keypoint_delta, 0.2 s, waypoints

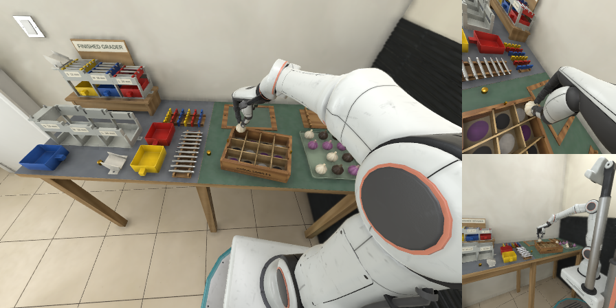R 45 475 573, -3 100 7, -51 -8 86, 0, tips 22 52 176, 23 79 178, 9 64 89, -15 61 80, -31 60 72. Base. Camera 614, 0 77 64, 100 0 0

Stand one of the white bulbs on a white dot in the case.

R496510502497499501497499501t501511497i502488496m500500500r500500501l501500500 B500500500
